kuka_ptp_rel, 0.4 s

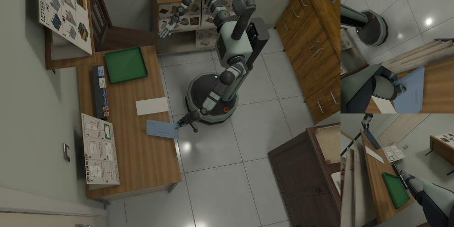R joints 103 82 88 129 41 2 -79, 468 -219 960, 28 21 -94, 73 58 35, 25, tips 47 87 62, 22 121 81, 3 129 86, -15 121 82. L joints 141 27 -32 86 -27 -31 -174, 542 489 917, 81 20 -56, 41 48 77, 2, tips 14 -32 104, 16 -47 106, 4 -46 105, -10 -42 102. Torso joints 651. Base. Camera 818 1016 2589, -14 -35 -93, -98 20 7

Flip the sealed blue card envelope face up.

R: PTP_REL {A1 0.02, A2 0.15, A3 0.03, A4 0.32, A5 0.01, A6 0.15, A7 0.08}
R: GRIP(24.5)
L: PTP_REL {A1 -19.97, A2 -15.46, A3 -15.30, A4 5.74, A5 -14.37, A6 30.20, A7 2.00}
L: GRIP(0.0)
L: SET_thumb({thumb_x -1.1, thumb_y -0.4, thumb_z 0.3})
L: SET_index({index_x 0.8, index_y -3.9, index_z 2.1})
